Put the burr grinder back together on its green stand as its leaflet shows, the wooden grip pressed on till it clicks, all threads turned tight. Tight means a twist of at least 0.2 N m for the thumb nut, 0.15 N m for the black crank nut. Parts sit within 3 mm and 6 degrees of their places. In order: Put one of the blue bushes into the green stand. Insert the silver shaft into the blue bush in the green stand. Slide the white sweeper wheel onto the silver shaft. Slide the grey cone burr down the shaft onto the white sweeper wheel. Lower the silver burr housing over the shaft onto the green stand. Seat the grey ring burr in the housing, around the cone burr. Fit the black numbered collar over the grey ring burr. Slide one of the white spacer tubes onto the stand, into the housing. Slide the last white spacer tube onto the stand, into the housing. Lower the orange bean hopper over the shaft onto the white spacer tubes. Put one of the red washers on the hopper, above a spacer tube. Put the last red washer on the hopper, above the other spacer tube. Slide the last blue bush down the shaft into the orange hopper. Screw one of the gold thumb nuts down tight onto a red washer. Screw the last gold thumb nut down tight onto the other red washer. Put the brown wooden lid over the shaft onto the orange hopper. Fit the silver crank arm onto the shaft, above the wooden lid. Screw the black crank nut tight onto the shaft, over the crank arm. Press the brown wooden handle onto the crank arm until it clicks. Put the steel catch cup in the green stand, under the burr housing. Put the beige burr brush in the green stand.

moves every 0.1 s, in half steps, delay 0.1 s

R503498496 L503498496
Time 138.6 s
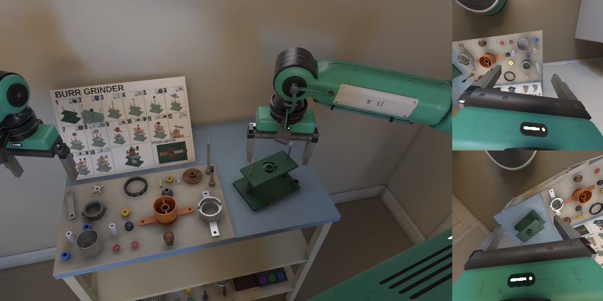C545 R537623371500600500400500504110e628581352 L412630362499600500400499504110e395586270

B501499506
B505496520
B510493538
B514491551
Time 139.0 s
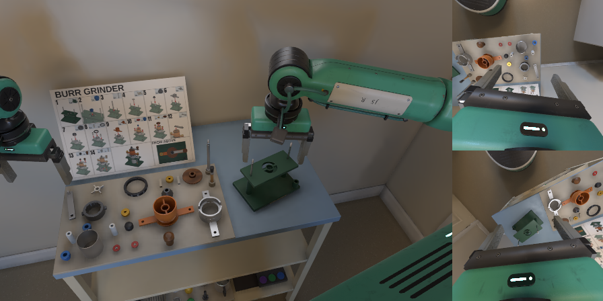C545 R533623371500600500400500500110e626581355 L409629357499600500400499500110e395586267

B515491557
B514491555
B511492546
B507495529
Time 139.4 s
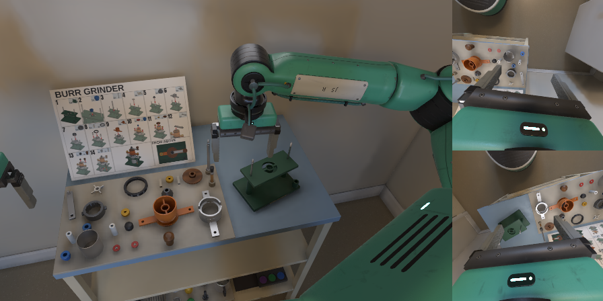C545 R517623373500600500401500484110e611581372 L396630339500600500401500484110e397587248

B503498513
hold
hold
hold
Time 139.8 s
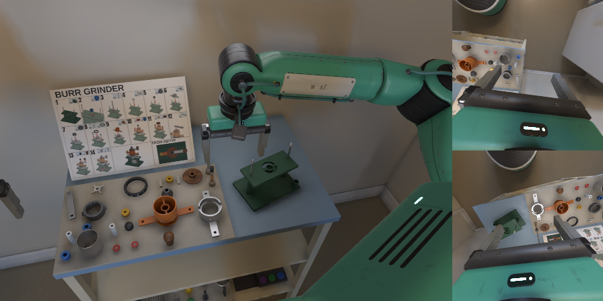C545 R514623373500600500402500480110e606581377 L394630334499600500402500480110e399587241

hold
L501498497
L499500494502498499500
L497502490
L495502487501496497500
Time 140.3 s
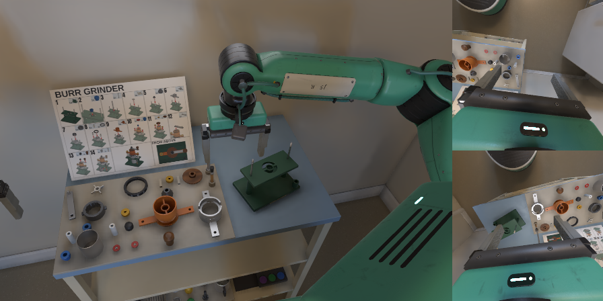C545 R514623373500600500402500480110e606581376 L394630333500600501402500480110e399587241

L493504486
L493506486501494497500
L493508486501494497500
L492510484501494497500e495526489
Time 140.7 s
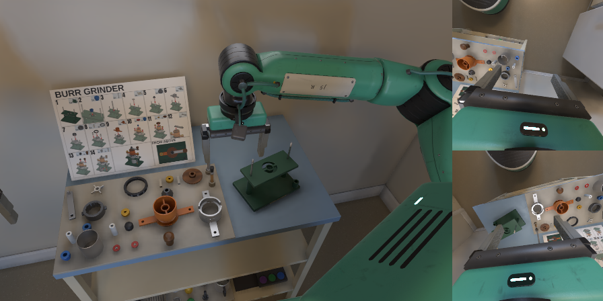C545 R514623373500600500402500480110e606581376 L392632331502600502403502476110e398590238

L492514484503494496500e493534490
L494516488502494495500e492536493
L495516489500496496500e492536497
L497518490500496496500e491540500
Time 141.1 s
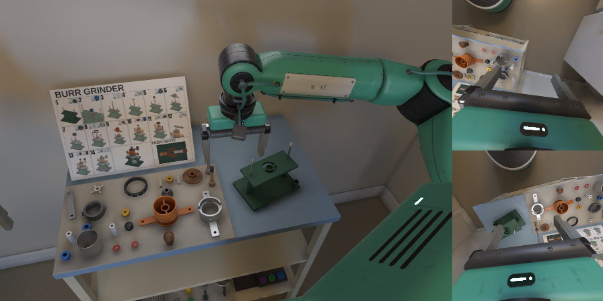C545 R514623373500600500402500480110e606581377 L389635328505600503404506472110e397596235

L501518493502496495500e491544500
L504518498502496495500e491544505
L505520502500498496500e490544512
L508518507500500496500e490542516
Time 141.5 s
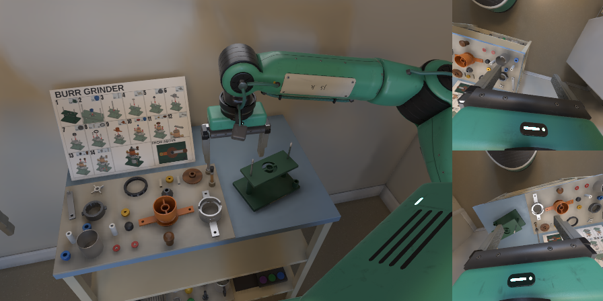C545 R514623373500600500402500480110e606581377 L389640327510599504405510469110e396604235

L510516511500500496500e490540521
L512514514501500497500e489542523
L516512519501502497500e490536530
L518508522499504498500e492528533
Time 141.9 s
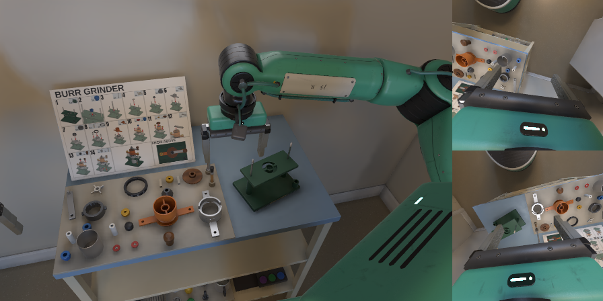C545 R514623373500600500402500480110e606581377 L391644330513599505406514469110e394613238

L519506524500504500500e493524535
L520500526501504502500e494522537
L520496526499504503500e495520538
L520494526499506503500e494516541
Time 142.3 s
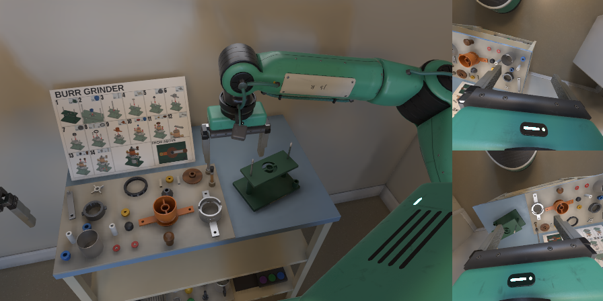C545 R514623373500600500402500480110e606581376 L394645336513599504405514472110e393618244

Re496500500 L520490526500506504500e497506538
Re495502498 L519488524500504504500e497498535
L520480526499504507500e498496541
L519476529500506509500e499492543
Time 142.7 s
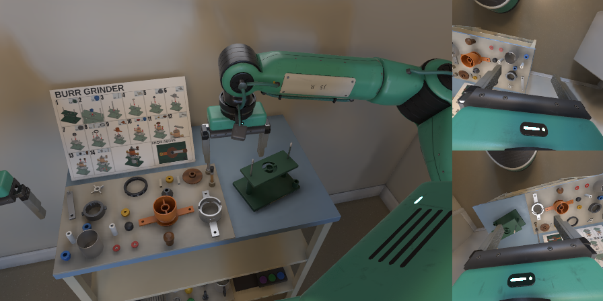C545 R514623373500600500402500480110e606580376 L397644341511599503404511475110e392620251

Re496500500 L516478523499504507500e499488534
L513484516499502507500e502488526
L511480512501502506500e501490524
L511482512501504506500e501490524
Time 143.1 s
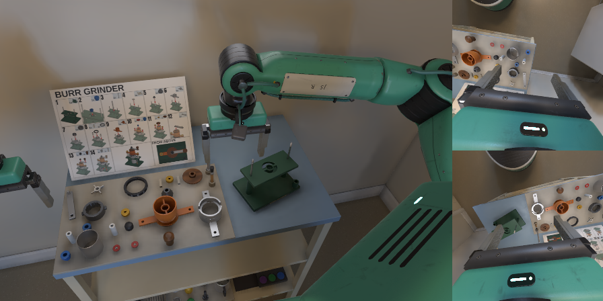C545 R514623373500600500402500480110e606580376 L400640347505600502403505478110e391617258

L510484511499502507500e501490520
L508486507e502486517
L507486505500502504500
L504488504
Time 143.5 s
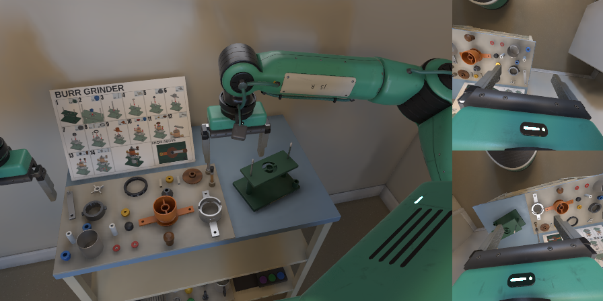C545 R514623373500600500402500480110e606580376 L401637349501600501402501479110e391615262

hold
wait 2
L504496498
hold
L505494497
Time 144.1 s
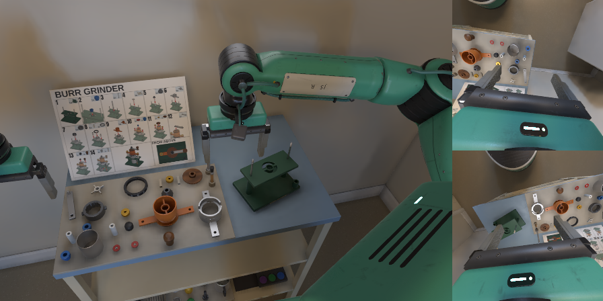C545 R514623373500600500402500480110e606580376 L402636350500600502402501480110e391614263

L506494495
hold
hold
hold
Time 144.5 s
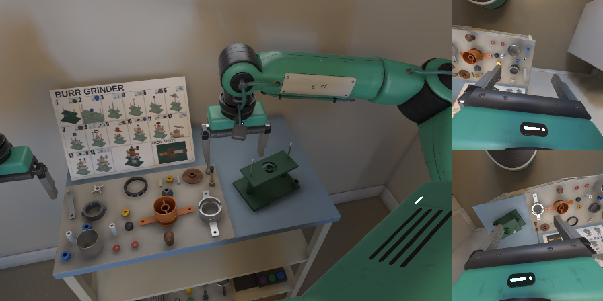C545 R514623373500600500402500480110e606580376 L402636350500600502402501480110e392614263

R526498511496508500460 L502520499501500502460
R551498526491516500460 L502548499501498502460
R578498543487526500460 L504574500500498500460
R596498552482532500460 L503594501500498500460
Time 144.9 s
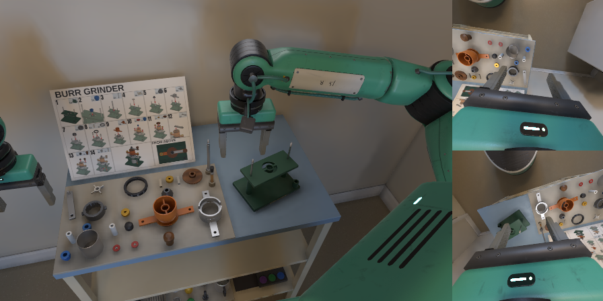C545 R520623377500600495401499489069e611581377 L402643350500600502402500479078e391615261

R602500556478534500476 L503604501500498500469
R602502556476536501500 L502606499500498500500
R603502558477536503500 L500608500500498500500
R600504555476534505500e580528489 L502606499501496502500
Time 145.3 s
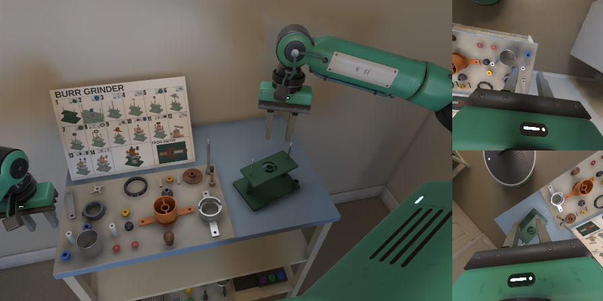C545 R542624390495598479401499516036e630588378 L402667350500600501402500478039e391619258

R600506557473536509500 L500604500
R600506557471536510500 L502596499
R599508558471534513500 L502574499500498500500e499504512
R597508559472534516500 L502550499
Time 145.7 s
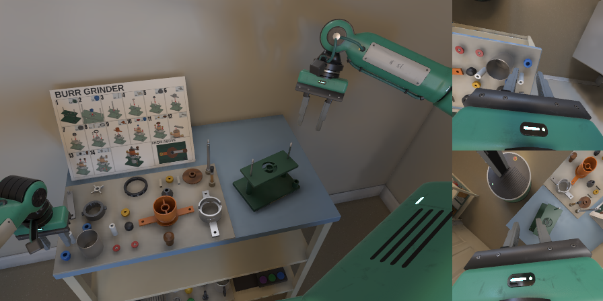C545 R563625404481591462409498542036e648595376 L402689350499600501403499476039e391622258

R596510557471534519500 L502522499
R595512555471534522500
R592512557472534523500
R592514559473534527500
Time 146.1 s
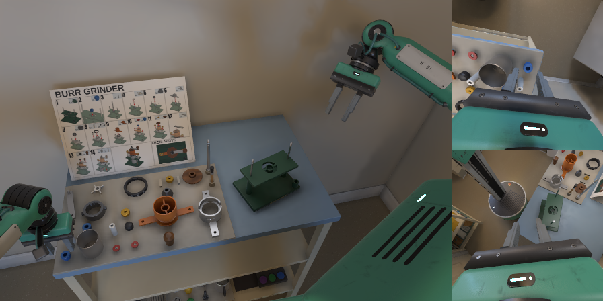C545 R584627417457576451423498564036e661605372 L402694351499600501403499475039e391622259

R591514559474534529500e525538487
R587514557475532531500e516534492
R567510544481526525500
R547508530488518517500
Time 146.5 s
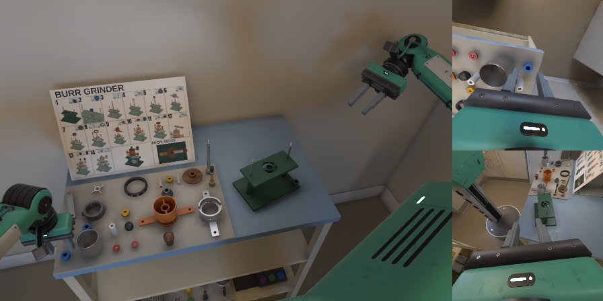C545 R603630431430553452442498581036e668613369 L402694351499600501403499475039e391623259

R521504514496508509500
hold
R498498496500500500500
hold
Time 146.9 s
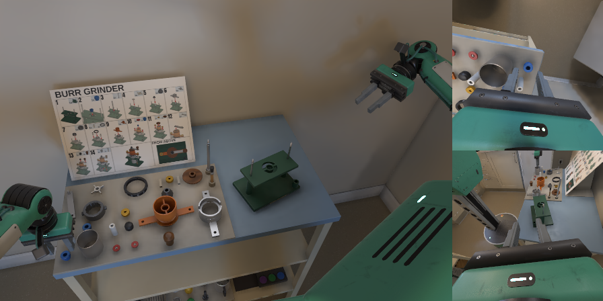C545 R607631434425547454447497585036e668617369 L402694351499600501403499475039e391622259

hold
hold
R501498497 L499500498
R501496497
L499500498
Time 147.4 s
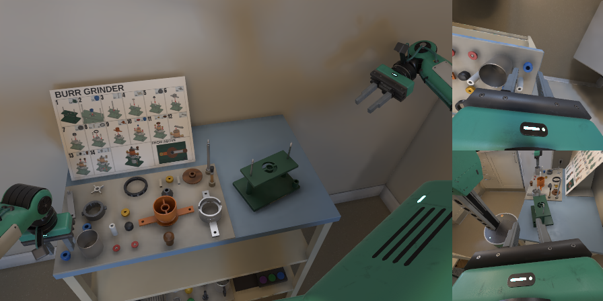C545 R607631434425547454447498585036e669617369 L402694351499600501403499475039e391622259

hold
hold
hold
L501518497
L501536497
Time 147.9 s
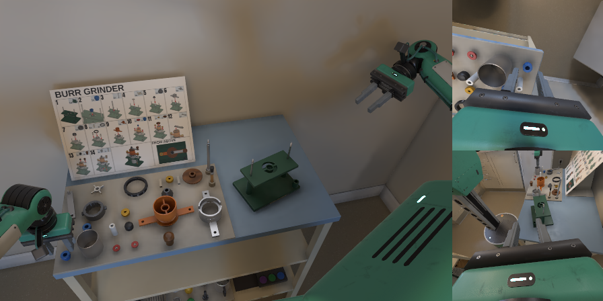C545 R607631434425547454447498585036e668616369 L401694351499600501403499475039e391622259

L501536497
L502528499
L502514499
hold
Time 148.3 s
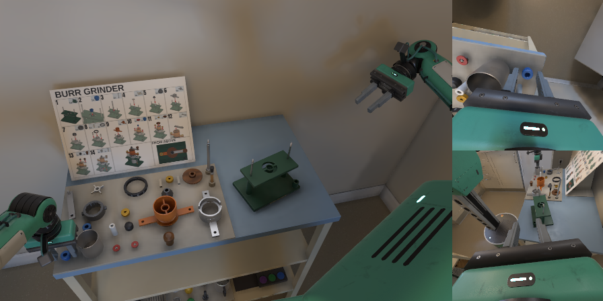C545 R607631434425547454447498585036e668616369 L401702351499600501403499476039e391624260

hold
L501498497502500499461
hold
hold
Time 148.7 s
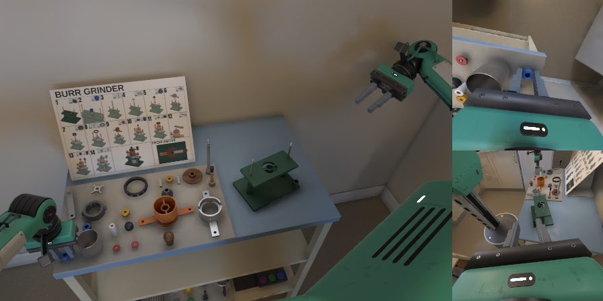C545 R607631434425547454447498585036e668616369 L401702351499600502403500475023e391624260

hold
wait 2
L501476497
L504452498
L513428504
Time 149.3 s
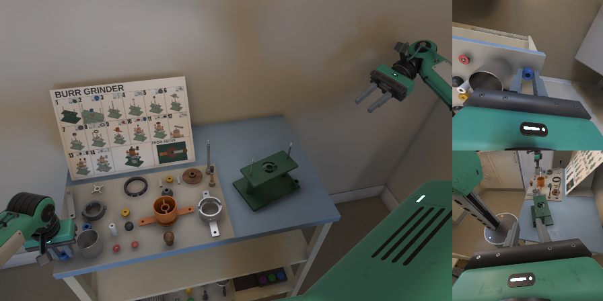C545 R607631434425547454447498585036e668616369 L401699350499600502403500475023e391624259

L530414511e498486514
L557420525e498488537
R501500497 L585436535e500490558
L600454542
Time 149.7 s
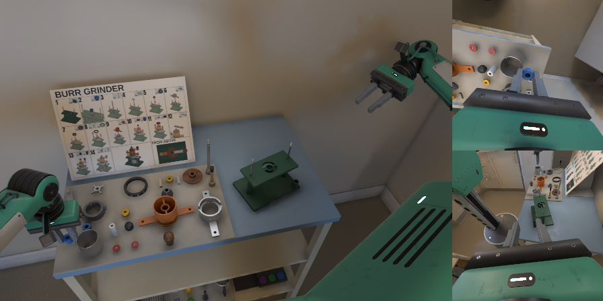C545 R607631434425547454447498585036e668616369 L411683355499600502403500475023e391621261

L606464545
L608470546
L608470546
Re495500503 L608468544e527486598
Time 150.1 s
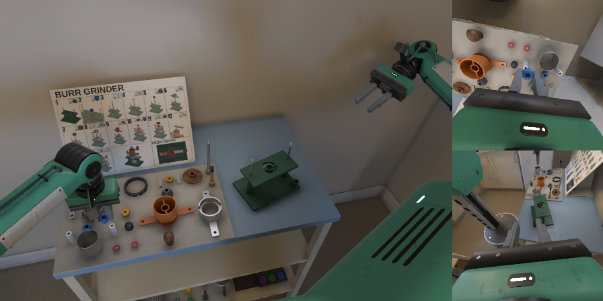C545 R607631434425547454447498585036e669617369 L433675365499600502403500475023e393620278

L608468546e532482598
L608470546
L608470546
L606470545
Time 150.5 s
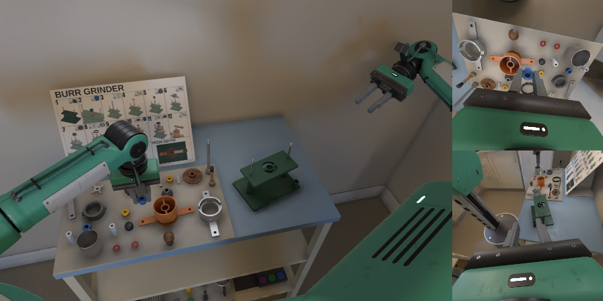C545 R607631434425547454447498585036e669617369 L457669376499600501403500475023e399617299

L606470545e560480595
L606470545
L606468545
L608468544
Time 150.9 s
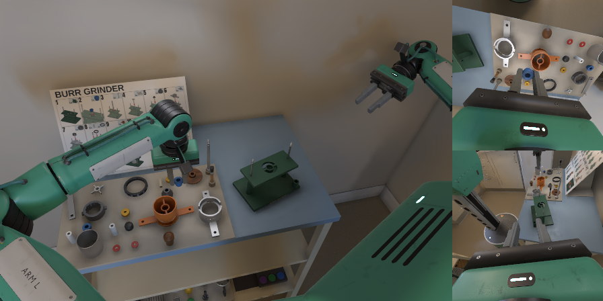C545 R607631434425547454447498585036e669617369 L480662387500600501403500475023e411613320

L608470544
L606472545e590482576
L606470545e592476567
L605468543
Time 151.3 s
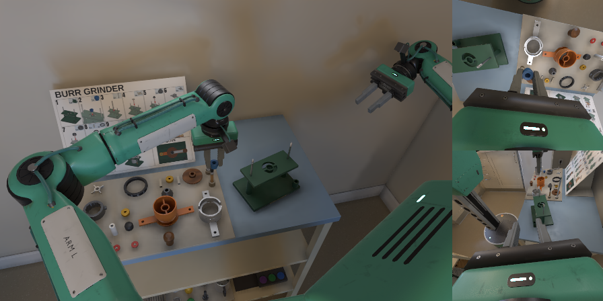C545 R607631434425547454447497585036e669617369 L504656398500600501403500475023e429610338

L605472543
L607480547
L605494548
L598524542e604508537
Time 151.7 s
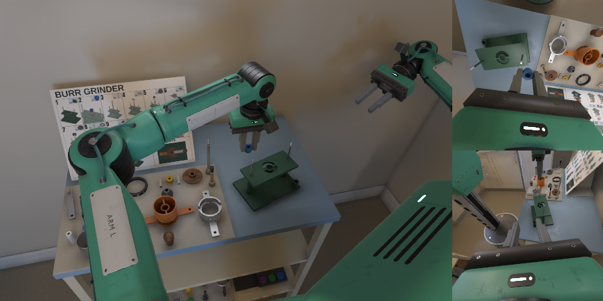C545 R607631434425547454447497585036e669617368 L527651409500600501403500475023e451606351

L583554536
L558582527
L532598515
L510586506
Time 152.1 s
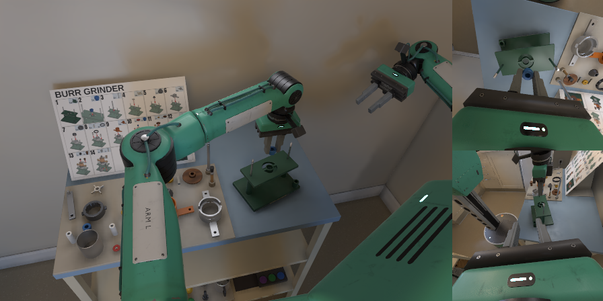C545 R607631434425547454447497585036e669617369 L544665417500600501403500475023e470611358

L497560499e503530501
L496528497
L498506496
hold
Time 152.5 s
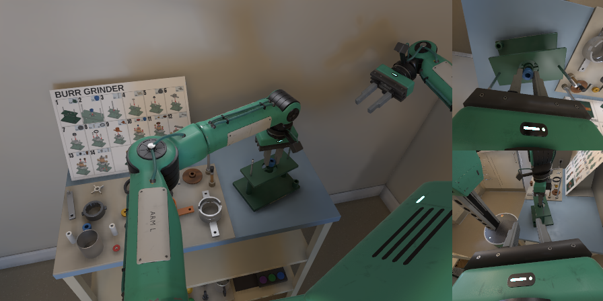C545 R607631434425547454447498585036e669617369 L545676418500600501403500475023e472618359

hold
hold
hold
L495498498
hold
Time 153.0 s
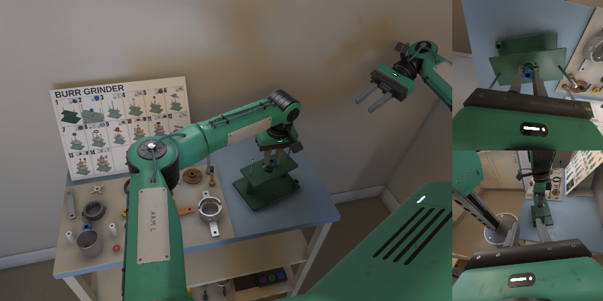C545 R607631434425547454447497585036e669617369 L545676418500600501403500475023e472618359

L496498497
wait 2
L496500497
L496504497
L497508499
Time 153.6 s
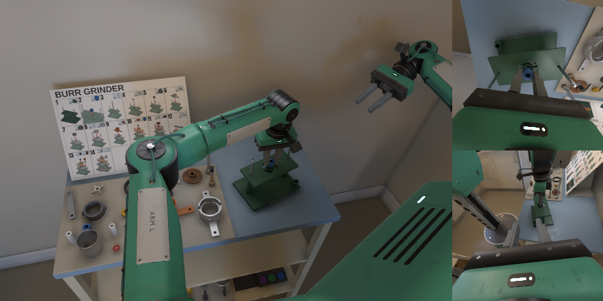C545 R607631434425547454447497585036e669617369 L544676418500600501403500475023e471618359

L497510499
L499510498
L498510496
L498510496
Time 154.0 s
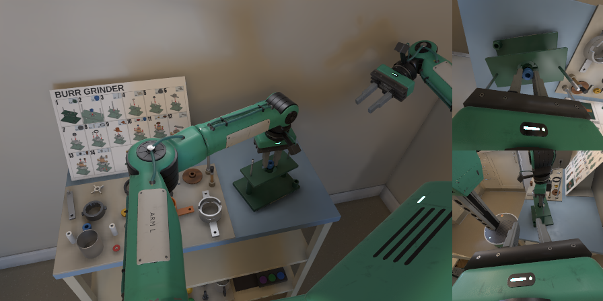C545 R607631434425547454447497585036e669617369 L544679418500600501403500475023e471619359

L498510496
L498510496
L498504496
hold
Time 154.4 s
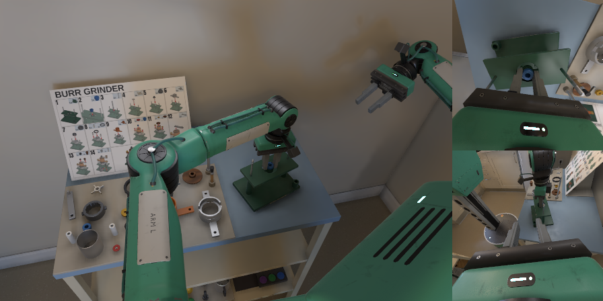C545 R607631434425547454447497585036e669617369 L544681418500600502403500475023e471621359

hold
L498500496501502502511
hold
L499500498500500500500
hold
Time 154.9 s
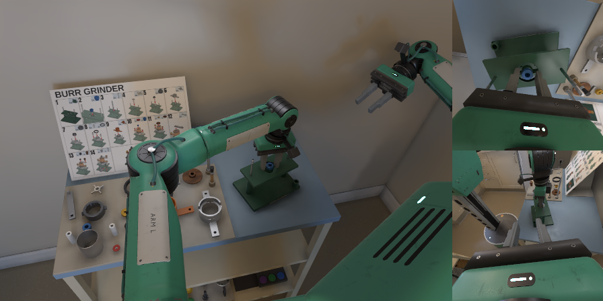C545 R607631434425547454447497585036e669617369 L544681418500600502403500476034e471621359

L498490496
L496472497
L481458503500500500492
L455458509
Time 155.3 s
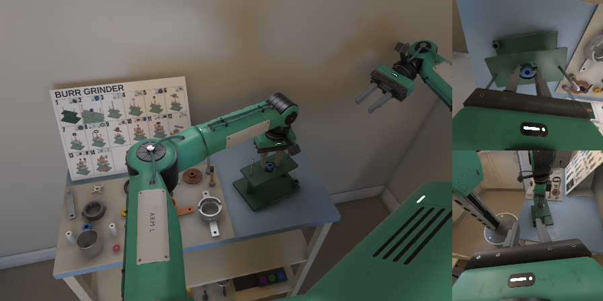C545 R607631434425547454447498585036e669617369 L543677418500600502403500476034e471620359

L428462516e459478489
L404462524
L392460526500498500500
L388460527
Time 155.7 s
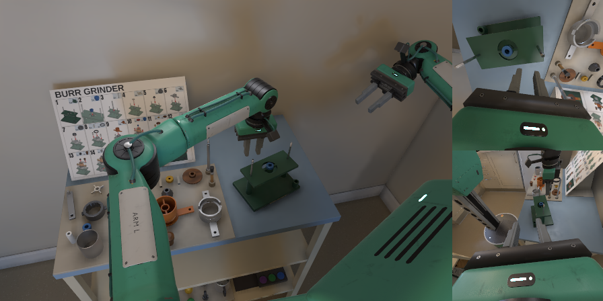C545 R607631434425547454447497585036e669617369 L526669422500600502403500476026e462615356

L391460528
L390462527e461484484
L406474523e470484486
L432494516500498500500
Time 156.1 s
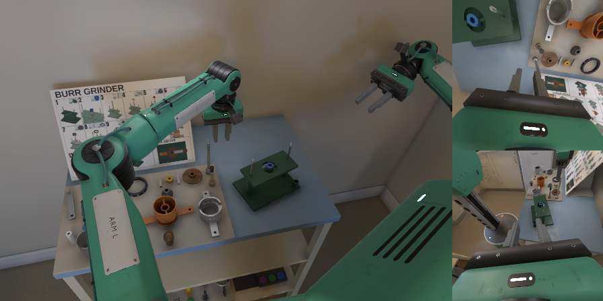C545 R607631434425547454447497585036e669617368 L502661428500600502403500475026e450612351

L462508508
L483506502
hold
hold
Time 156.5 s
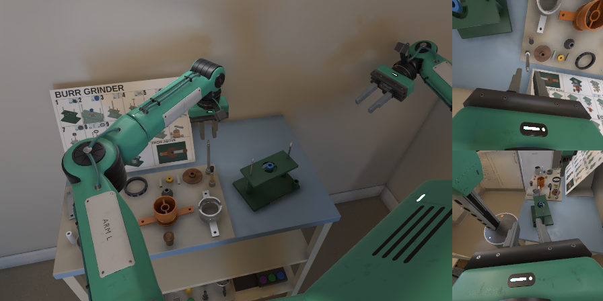C545 R607631434425547454447497585036e669617368 L495662430500600501403500474026e447611350

hold
L498518496
L497540499500502500500
L497554499
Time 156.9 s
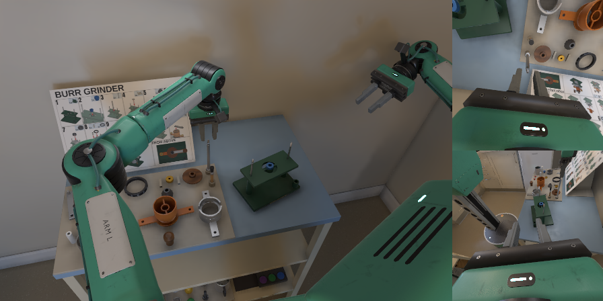C545 R607631434425547454447497585036e669617368 L495665430500600501403500475026e446612350

L499556498
L499556498
L499554498
L498544496e505520502
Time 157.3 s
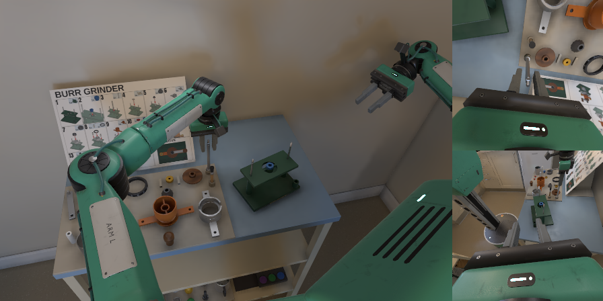C545 R607631434425547454447497585036e669617368 L495677430500600501403500475026e446619350

L498530496
L498512496
hold
L499498498
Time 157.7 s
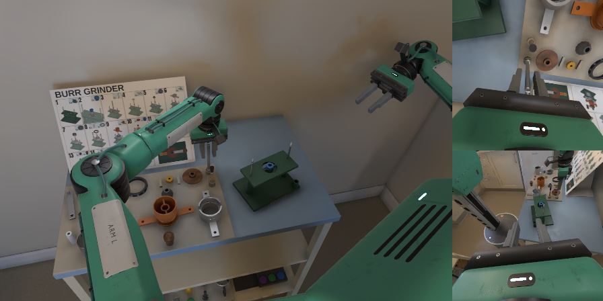C545 R607631434425547454447497585036e669616368 L495683430500600501403500475026e446622350

L499498498500500500475
hold
hold
hold
hold
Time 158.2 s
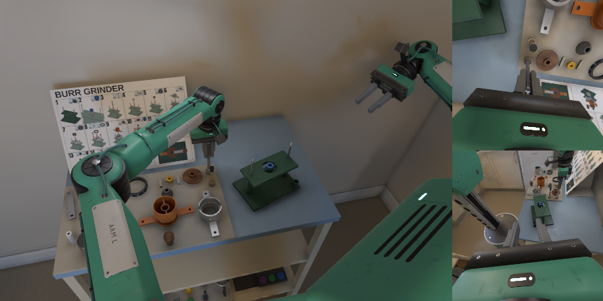C545 R607631434425547454447497585036e669616368 L495683430500600501403500475010e447622350

hold
L498478496
L498458496
L508444494500498500500
L522440491500494500500
